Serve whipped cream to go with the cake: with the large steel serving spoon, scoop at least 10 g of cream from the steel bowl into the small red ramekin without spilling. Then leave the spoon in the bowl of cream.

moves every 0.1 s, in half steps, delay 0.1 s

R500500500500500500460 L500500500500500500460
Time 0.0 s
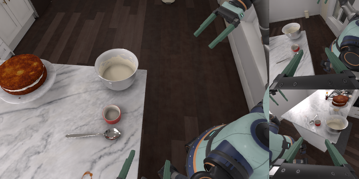C556 R562610383433565464464514592080e647625402 L504616279524562575596498471080e515632193

R500500500502498500500 L498502502498498500500
R500498502504496502500 L496504504498496498500
R496494504512490506500 L486512514492488496500
R494490508522480512500 L472524524482476492500
R492486510528472516500 L460532534476466490500
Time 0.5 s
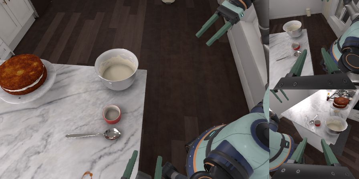C556 R561609384433566464459507591046e647625402 L502618281521565573597495477048e515630193

R492484512534468518500 L454540540474460490500
R490484512536468520500 L452544542476458490500
R490486514538468520500 L450546542476456490500
R490490514538466518500 L450548542478452492500
R490490514538466518500 L452552542480452494500
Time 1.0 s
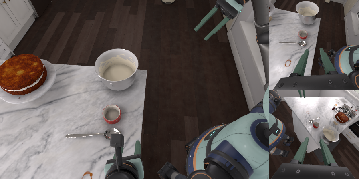C556 R559605387432565466436470571040e641624402 L489629292502580560597484518040e515616197

R490490512538466520500 L452554540482452494500
R490492512536466520500 L452556540482450496500e494434550
R492494512536466518500 L452558540484448498500e484440556
R492496514538468518500 L450560540488448500500e470454562
R490496512538466518500 L450562540490448502500e458464566
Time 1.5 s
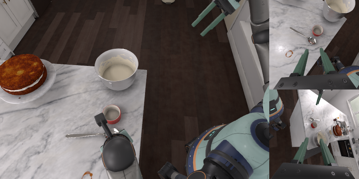C556 R556603391432565467427440532040e636624402 L475645302481589541577487563040e514597210

R490498512538466518500 L452566540490448502500e452472576
R490500514538466518500 L452570540492448504500e449476584
R490502514538466518500 L452570540494448506500e449484592
R490502512538466518500 L450570538494448508500e447494600
R492506512540468518500 L450576538496448510500e445506606
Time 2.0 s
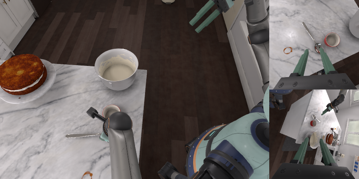C556 R554603394431565468436424485040e632624403 L462663313463591519539496592040e501590231

R492508512540468518500 L454574538498452512500e449518602
R490508512538466518500 L460566534500456514500e455528596
R490508512536468516500 L470548524500468510500e468528568
R492508512534472514500 L482526514500482506500e480520536
R496504508524480510500 L492510506500492504500e490512514
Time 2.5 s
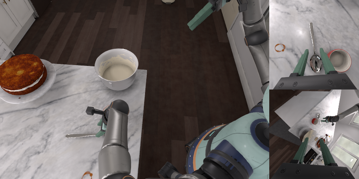C556 R551605397430564470460429442040e630626403 L451680321451587501502500600040e488594257

R498502504514488506500 Le496504502
R498502502506494504500
hold
R500500500500500500500
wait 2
L498504500
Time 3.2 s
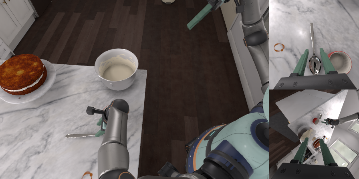C556 R551606398429564470468434432040e629627403 L451681322450586500500500600040e487596259

L492512498e490514496
L482526498e476532492
L472540498e466548490
L474546496e470544494
L482540498502500500500
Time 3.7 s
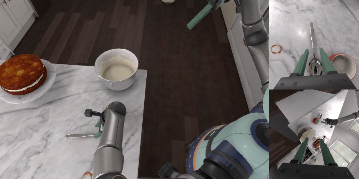C556 R551606398429564470468433432040e629627403 L447686321450586500500501600040e482602258

R502500500 L490534500
L494530500500500500486
L496524500
L498516500
hold
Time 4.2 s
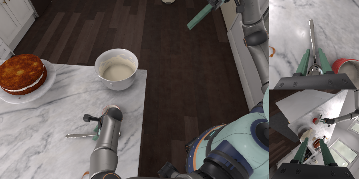C556 R551606398429564470468433432040e629627403 L444695321450587500500500600026e479607260

L500502500
L500502500500500500474
hold
hold
hold
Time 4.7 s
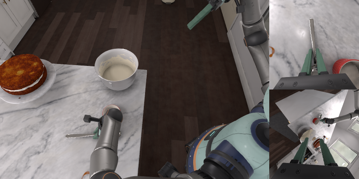C556 R551606398429564470468434432040e629627403 L444696321450586500500500600009e479608260

hold
hold
L498496500
L498488500
L500464502
L502440502
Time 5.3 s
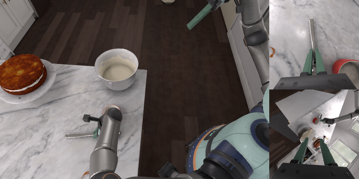C556 R551606398429564470468433432040e629627403 L444694321450587500500500600008e479607259

L508428508500508496500
L518426516500520494500
L532428528502534490500
L544434538502544486500
L548436544502552484500
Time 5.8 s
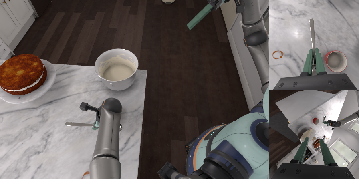C556 R551606398429564470468433432040e629627403 L449675326456589510519499598008e482602252

L550440546504554486500
L552444546506554488500
L554446546508556490500e494512490
L552448544510556492500
L552452544512556492500
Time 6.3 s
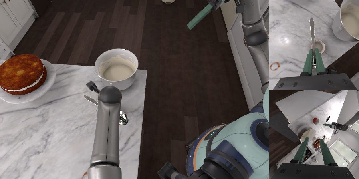C556 R551606398429564470468433432040e629627403 L463660338477592531564490576008e483603249

L552456544516554494500
L552458544518552498500
L552460542520552500500
L554462542522554500500
L552464542524552500500
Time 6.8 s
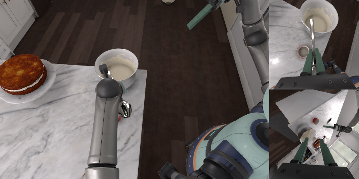C556 R551606398429564470468433432040e629627403 L477648350501586551592479533008e481605249

L552466544526550502500
L552470542528548504500e486524516
L554472542530548506500e484528516
L552476542534546506500
L552478540536544508500
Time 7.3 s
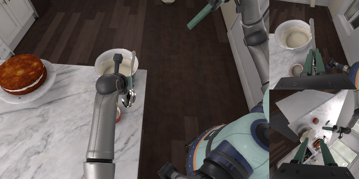C556 R551606398429564470468434432040e629627403 L491640363525572565597482483008e478610253

L552482540536542508500e494512516
L552484540538540510500e498504518
L550486540540538510500e498504520
L550490538542536510500e496510524
L550492540546532510500e494516528
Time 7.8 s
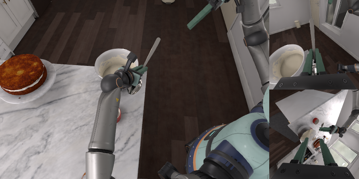C556 R551606398429564470468433432040e629627403 L505636374546550573583504444008e476614259

L548496538546530510500e492524530
L546496534544528512500e492528534
L538498530538522510500e494528536
L526498520526514506500e496520524
L512498508514508504500e498510512
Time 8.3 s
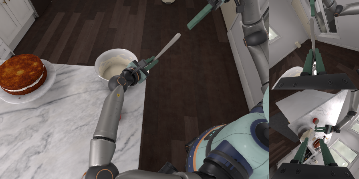C556 R551606398429564470468434432040e629627403 L517635384561528574565535433008e474619267

L504498502
hold
hold
hold
R494504498500500500492
R486510496500500498500
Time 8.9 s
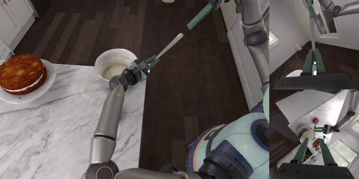C556 R551606398429564470468433432040e629627403 L518635384563525574563538433008e474621269

R470522490
R458532484502500498500 L500500500
R460536484
R466532486500500498488
R468530486
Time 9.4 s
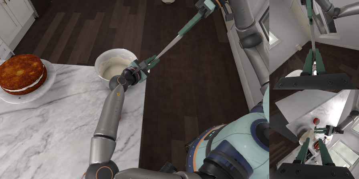C556 R542613395431566471467435432028e626630403 L518635384563525574563538433008e474621269

R472526488
R482518492
R490510494
R496504498
hold
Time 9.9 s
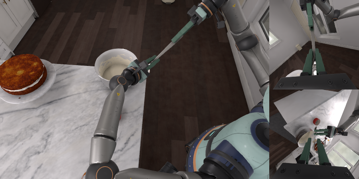C556 R536618393431566470467435432020e623633403 L518635384563526574563538433008e474621269

R500500500500500500480
hold
hold
hold
R502502502500500500500
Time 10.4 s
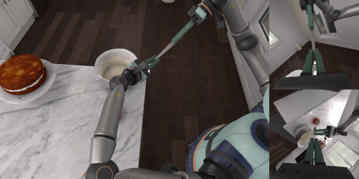C556 R536618392431566470467434432003e623633403 L518635384563526574563538433008e474621269

hold
hold
R500500502
hold
hold
hold
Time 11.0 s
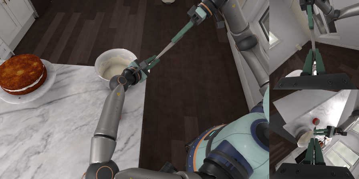C556 R536618393431565469468434432003e623634403 L518635384563526574564538433008e474620269

L500500498502500500532
hold
hold
R500498498
hold
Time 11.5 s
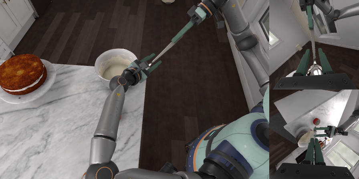C556 R536618393431566470467435432003e623633403 L518635384562525574564539433035e474621269

hold
L498500498
L494498494
L484494482e502488480
L468488462e504478462
R498498498500502500500 L454484442e504478442
